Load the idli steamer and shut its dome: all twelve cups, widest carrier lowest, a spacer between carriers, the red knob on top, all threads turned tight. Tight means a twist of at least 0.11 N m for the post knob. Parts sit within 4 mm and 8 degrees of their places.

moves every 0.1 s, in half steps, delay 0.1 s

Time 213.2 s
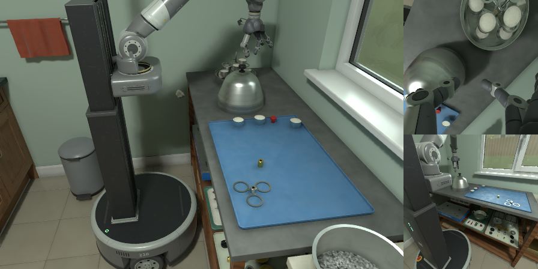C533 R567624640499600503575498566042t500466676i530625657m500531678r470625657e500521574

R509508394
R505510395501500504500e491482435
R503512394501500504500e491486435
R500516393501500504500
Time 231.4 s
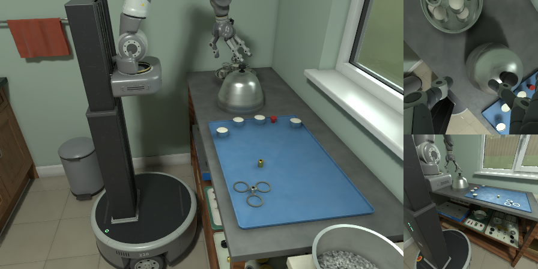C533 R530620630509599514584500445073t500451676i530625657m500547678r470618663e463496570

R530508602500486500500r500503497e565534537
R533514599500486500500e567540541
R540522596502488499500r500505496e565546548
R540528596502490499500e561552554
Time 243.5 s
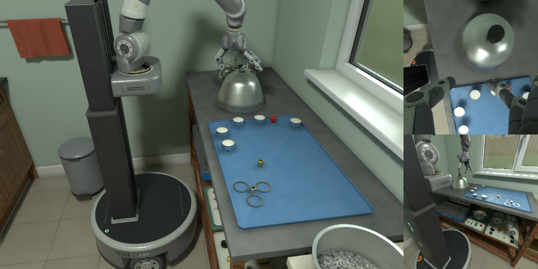C533 R536621589500597523600500499063t500456676i530624657m500542678r470624657e459494554

R517476603506476500500
R515480603504476500500e541514506
R516482605504476500500
R518488604504476500500
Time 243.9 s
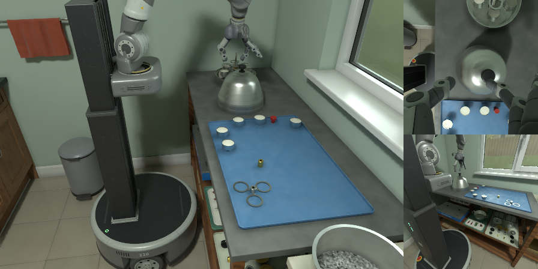C533 R540615615494597525598500520063t500456676i530624657m500542678r470624657e468497556

R517492607504476500500
R517496607504476500500
R516498605506476500500
R516504605506478500500
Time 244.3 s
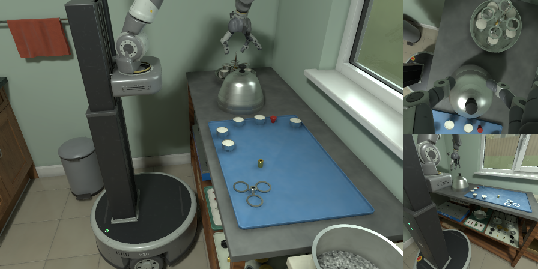C533 R543615636489596526593501536063t500456676i530624657m500542678r470624657e481504563

R516508605504478500500
R517512607504478500500
R518514604504478500500
R517518603504480500500
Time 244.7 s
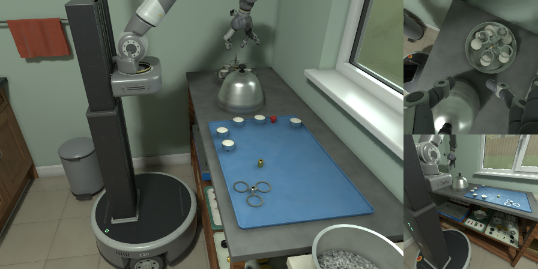C533 R547617660483595526586501552063t500456676i530624657m500542678r470624657e494516574

R515522603504482500500
R515528603503482501500
R517532601502484499500
R515534591504486499500
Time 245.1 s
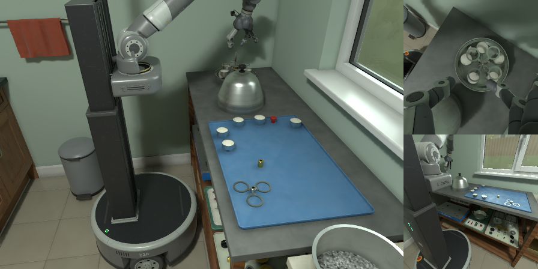C533 R550623682478594525578501563063t500456676i530624657m500542678r470624657e503533592

R512532577504488499500
R509528552
R505522530502496499500
R502512512
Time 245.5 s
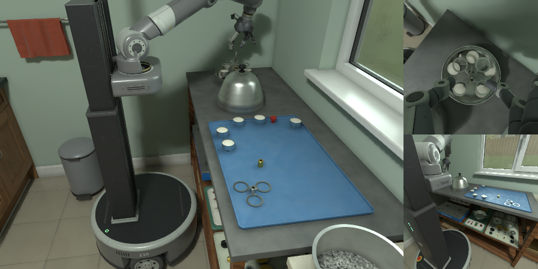C533 R551629695476594524573501568063t500456676i530624657m500542678r470624657e505546603

hold
hold
R500498500
R502502499t500504500m500496500
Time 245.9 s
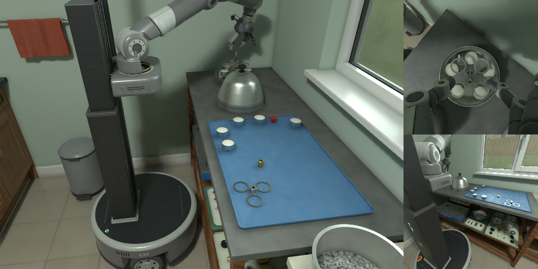C533 R552630695477594525573500568063t500456676i530624657m500542678r470624657e505546603

R502524499500496500500t500505500m500495500
R500546500500494500500t500505500m500495500
R500556500500496500500t500505500m500495500
R499556498t500506500m500495500
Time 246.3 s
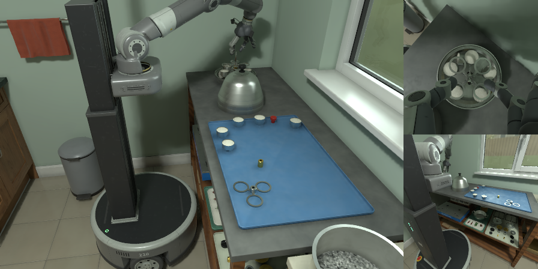C533 R552638695476594524571500571054t500460676i530624657m500537678r470624657e507551604

R500554500m500495500
R500552500t500506500m500495500
R500542500t500506500m500495500e511522496
R499528498t500506500m500495500
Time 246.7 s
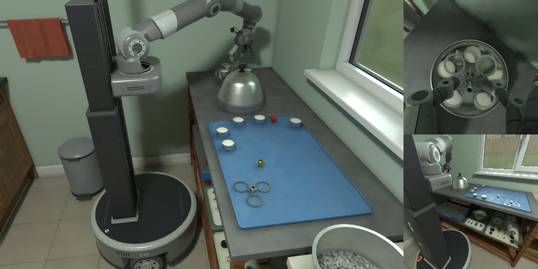C533 R552649695476594524571500571041t500467676i530624657m500531678r470624657e509556605

R499516498t500506500m500495500
R500508500t500506500m500495500
Rt500506500m500495500
Rt500506500m500495500
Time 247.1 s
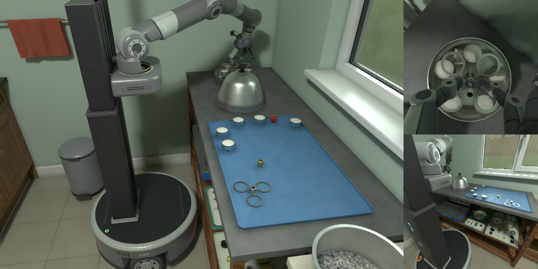C533 R552652695476594524571500570027t500474676i530624657m500525678r470624657e509557605

Rt500506500m500495500
R500500500t500506500m500495500
Rt500500499m500495500
Rm500495500
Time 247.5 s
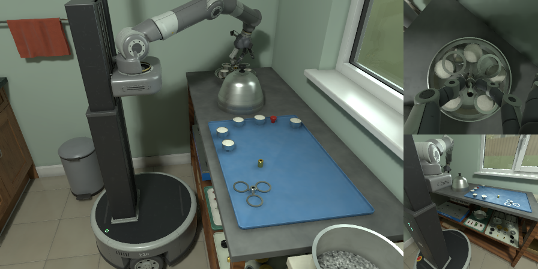C533 R552652695476594524571500570020t500477676i530624657m500520678r470624657e509557605

Rt500503499m500499500
Rt500509498i500499501m500493497r500498502
Rt500514496i500495504m500486494r500493506
Rt500516495i500491507m500481492
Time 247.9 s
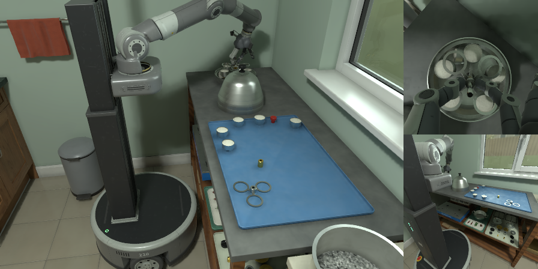C533 R551652695476594524571500570017t500478676i530623659m500518678r470622659e509557605

R502496499i500492506r500492506
R502494499i500492506m500481492r500492506
R501488502i500492505r500492506
R501480502i500492505r500492505
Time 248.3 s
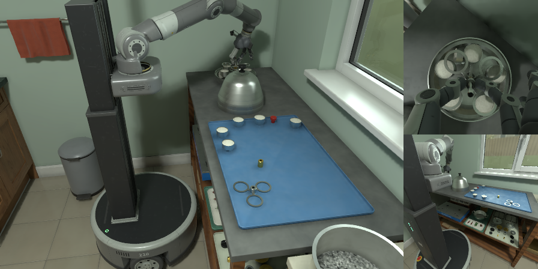C533 R551651695476594524571500570015t500479676i530612667m500518678r470613667e509557605

R502470499i500492505r500492505
R502460499i500492505r500492505
R502452499i500492505r500492505
R503450501i500491504
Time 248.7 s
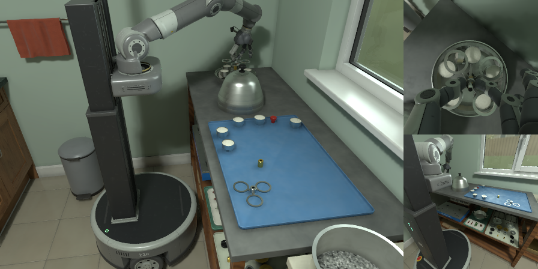C533 R551642695476594524571500570015t500479676i530601673m500518678r470602674e508553604

R501448502
R502448499i500495502
R502446499
R501448502
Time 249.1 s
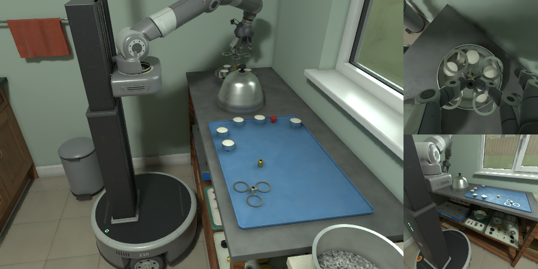C533 R551633695476594524571500570015t500479676i530595676m500518678r470600675e506548604

R501452497
R498454490
R500450466
R499448434
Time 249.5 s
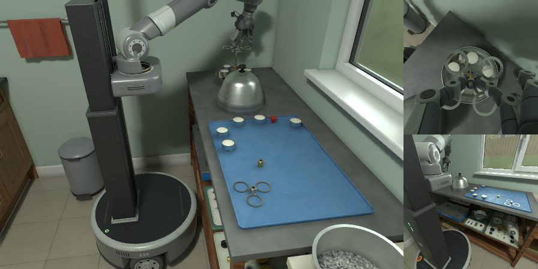C533 R552621690476594524571500570015t500479676i530595676m500518678r470600675e505542601

R501450412
R503456401
R505464400
R508470397
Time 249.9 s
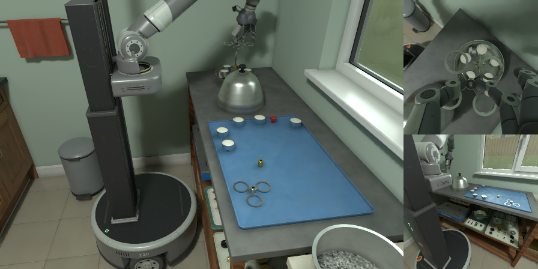C533 R552613672477594525571499570015t500479676i530595676m500518678r470600675e502527584

R509476394e488462428
R511482393499502503500
R513488393499506503500
R514490394498510501500
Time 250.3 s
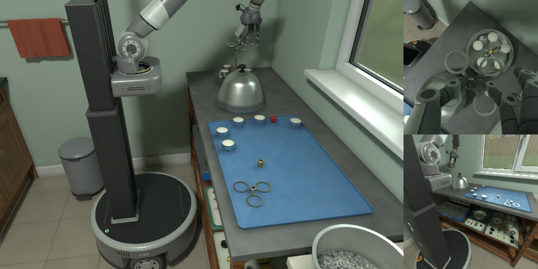C533 R555609648477594525573499569015t500479676i530595676m500518678r470600675e498519569

R516496394498514501500
R517500393500516500500
R519506392500518500500
R519510392498520501500
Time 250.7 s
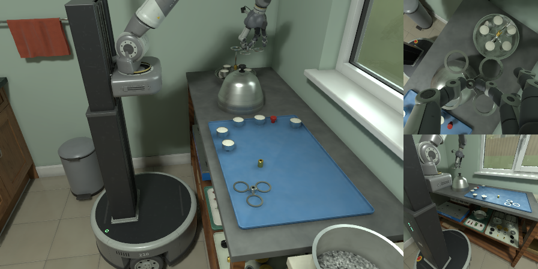C533 R559609625481594528581499559015t500479676i530595676m500518678r470600675e492513557

R518512395499520503500
R521516396501520502500
R523518397500522500500
R521522398498522501500
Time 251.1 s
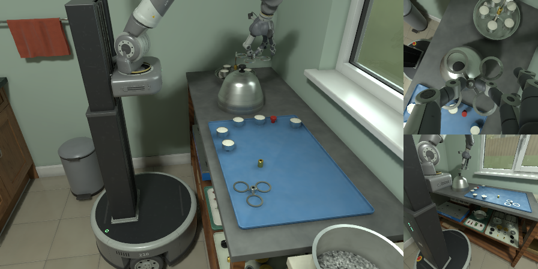C533 R564613602485594531589500545015t500479676i530595676m500518678r470600675e489510548

R521524398498522501500
R523526397498524501500
R524528399500524500500e499508458
R523530402500524500500e501512457
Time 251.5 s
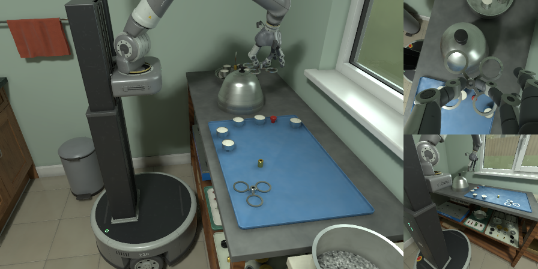C533 R570619577491594533596500526015t500479676i530595676m500518678r470600675e488511539

R525530401499526498500
R525530401499526498500
R523532402498524501500
R523534402498524501500
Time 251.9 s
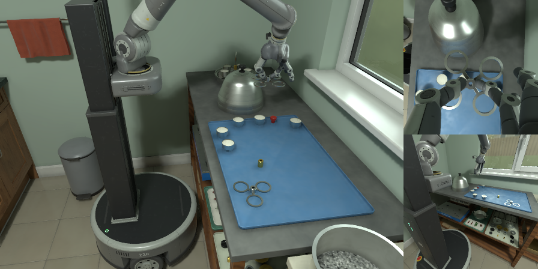C533 R575625558496594534600500510015t500479676i530595676m500518678r470600675e490515531

R523536402500526500500
R523536404499526498500
R523536404499524498500
R525536403499524498500
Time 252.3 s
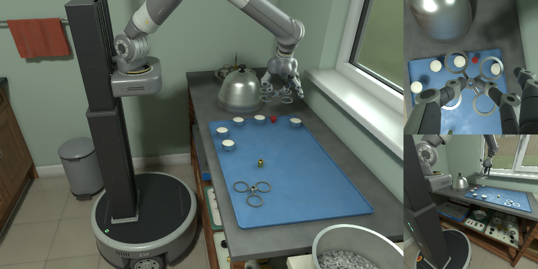C533 R581635533504594534599500488015t500479676i530595676m500518678r470600675e492521523

R523536404500524500500
R521538402500524500500
R522538404499524498500
R522538404497522499500
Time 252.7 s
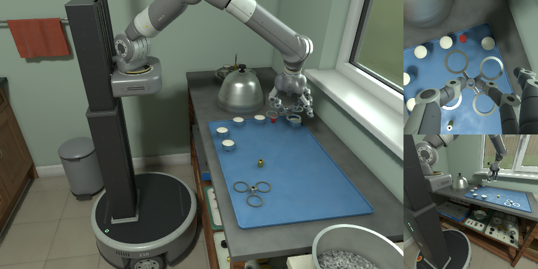C533 R587643512510594533596500470015t500479676i530595676m500518678r470600675e496530515

R522538404497522499500
R522542406499520498500
R520544405499520498500
R519548408499518498500
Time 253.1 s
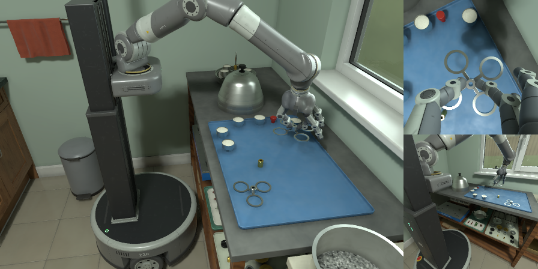C533 R591651493514594531591500458015t500479676i530595676m500518678r470600675e500543507

R516550419499516498500
R511554434499514498500
R506552455499510498500
R503544475498508501500
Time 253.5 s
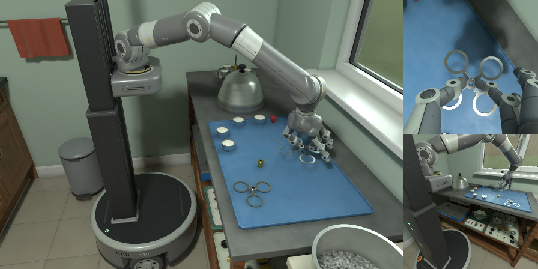C533 R594664478518594530586500448015t500479676i530595676m500518678r470600675e503557501

R503536490
R502536499
R501536502499500498500
R499532503
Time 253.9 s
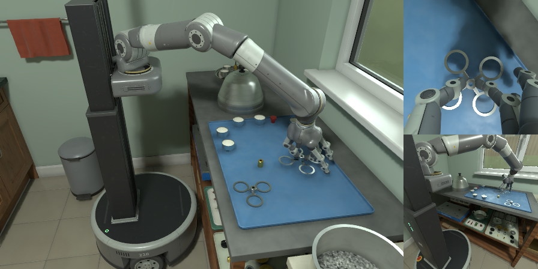C533 R594672477518594529585500447015t500479676i530595676m500518678r470600675e504563500

R498522501
R500514500
R500508500
hold
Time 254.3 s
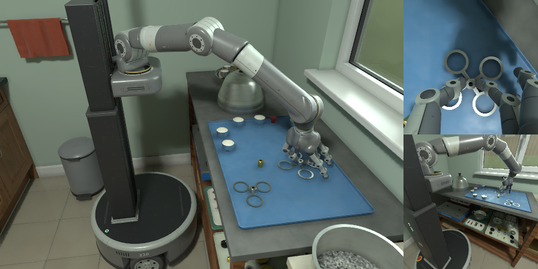C533 R594675477518594529585500447015t500479676i530595676m500518678r470600675e505565500

hold
R500500500t500510496m500485494
R500502500t500504499m500495499
R500500500t500499500m500501500
R500496500t500498500m500502500
R500488500t500496500m500502500e493494494
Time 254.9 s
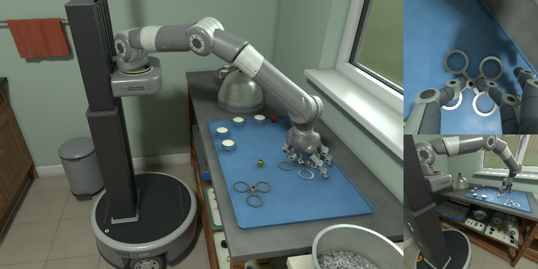C533 R594675477518594529585500447019t500478676i530595676m500520678r470600675e505565500

R499476503t500496500m500503500
R497458516t500489500i500514493m500510500r500512492
R496446536t500491500i500520489r500515491
R494446562i500520488r500516490
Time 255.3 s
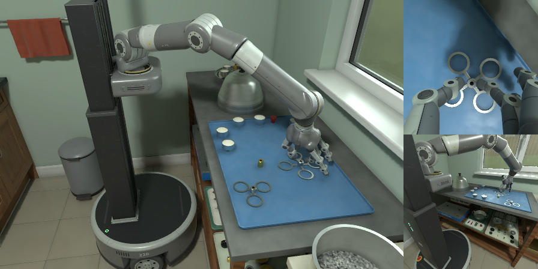C533 R594669480518594529585500447032t500471676i530602673m500526678r470605671e502557501

R489452585i500516489r500513490
R488458599i500511491r500507494
R489460600i500507494r500508493
R488460599
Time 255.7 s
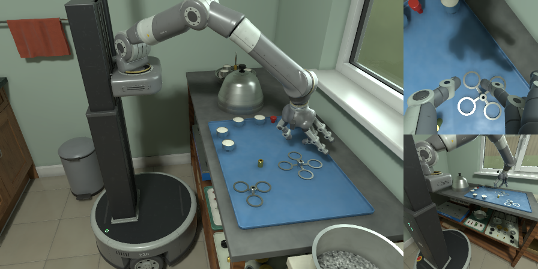C533 R591658499519594529585499447040t500467676i530622660m500531678r470617664e499539509

R488462599i500502498r500508493
R489464600r500505496
R489464600
R489464600
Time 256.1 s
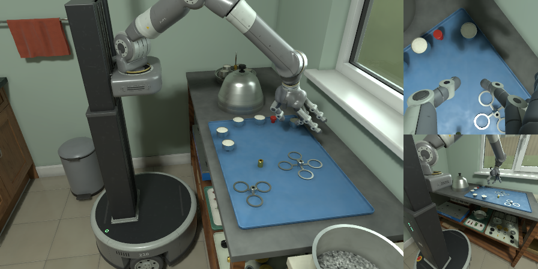C533 R589650521519594529585499447041t500467676i530624657m500531678r470624657e496527520

R486464599
R487466601
R487468601
R487468601
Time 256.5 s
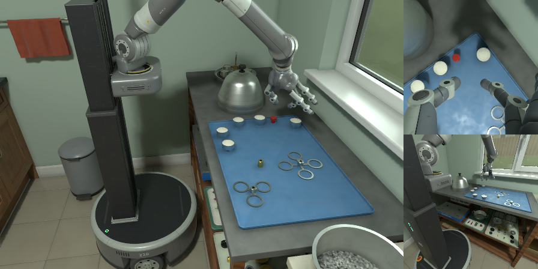C533 R586642543518594529585500447041t500467676i530624657m500531678r470625657e493518531

R485468602
R485470602499500503500
R485470602497500503500
R485472602494502502500
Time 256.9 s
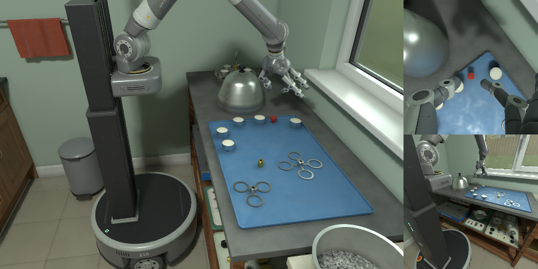C533 R582635568517595527585500447041t500467676i530624657m500531678r470625657e490512544

R483474603494502502500
R483474603497500503500e489488549
R483476603497500503500e490492547
R483478603495502504500e491492550
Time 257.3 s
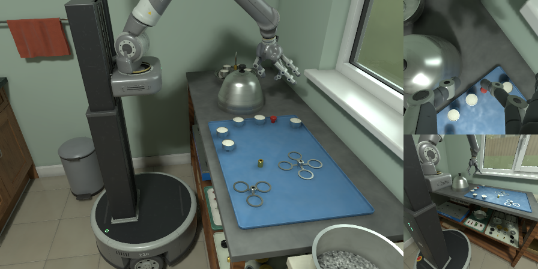C533 R578630588516596524584500446041t500467676i530624657m500531678r470625657e487508556

R482478605495502504500e493494554
R479482604497502503500
R479484602497502503500
R477484605495500504500
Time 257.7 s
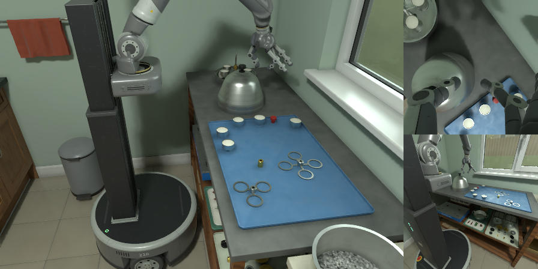C533 R574626611514597521583500444041t500467676i530624657m500531678r470625657e485507567

R478486607494500502500
R477490605496502501500
R477490603497502503500
R475492604497500503500
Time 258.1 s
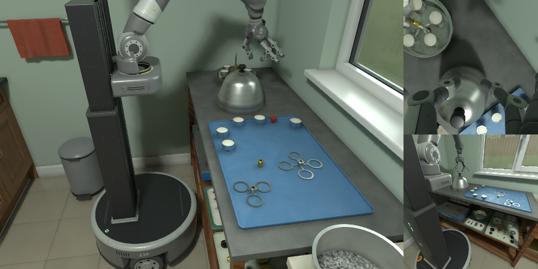C533 R568622636512598517582500443041t500467676i530624657m500531678r470625657e485510580

R473496604496500501500
R473498604496502501500
R473500604
R474504602
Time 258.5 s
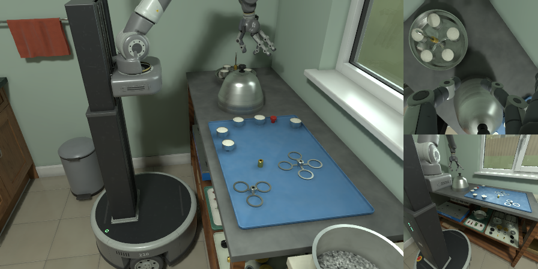C533 R562622657510598514582500442041t500467676i530624657m500531678r470625657e485514592

R472506600
R470510601
R470514601
R473518592
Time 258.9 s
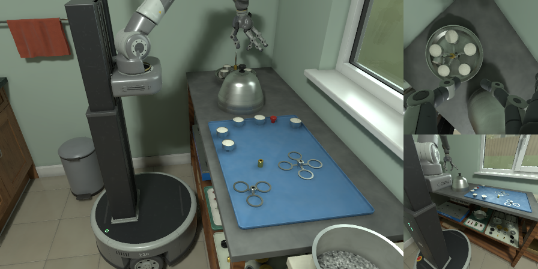C533 R556624679510599514582500442041t500467676i530624657m500531678r470625657e484522605

R478522577
R484524553
R490522531
R496512512
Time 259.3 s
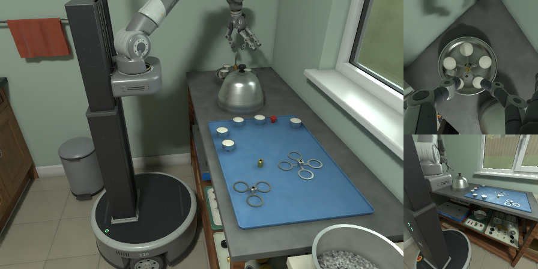C533 R551629695510599514582499442041t500467676i530624657m500531678r470625657e484529613

hold
hold
hold
hold
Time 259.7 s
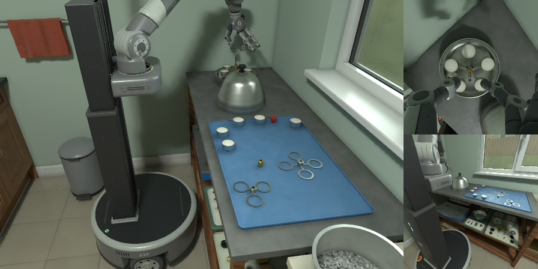C533 R551630695510598514582500442041t500467676i530624657m500531678r470625657e484529613

hold
hold
R499500498
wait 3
R499522498t500506500m500495500e512508498
R499546498e515516501
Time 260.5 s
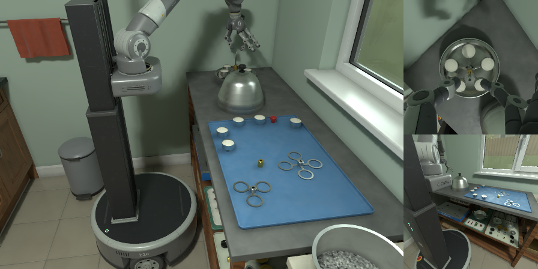C533 R551631695510598514582500442039t500468676i530624657m500530678r470625657e485529613

R501558497t500506500m500495500
R500554500t500506500m500495500
R498552501t500506500m500495500
R500552500t500506500m500495500
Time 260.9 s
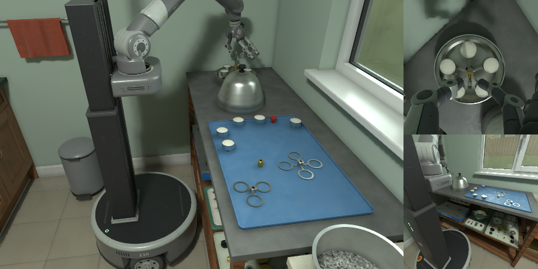C533 R551644695510598514582500442025t500475676i530624657m500523678r470625657e488534615

R500554500t500506500m500495500
R499552498t500506500m500495500
R499540498t500506500m500495500
R500528500t500506500m500495500
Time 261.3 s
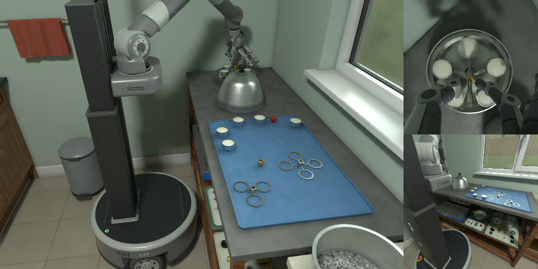C533 R551655695510598514582500442013t500482676i530624657m500518678r470625657e490539617

R500516500t500501500m500495500
R501516497t500503499i500499501m500495498r500499501
Rt500505498i500495504m500491496r500496504
R501516497i500494505r500494505
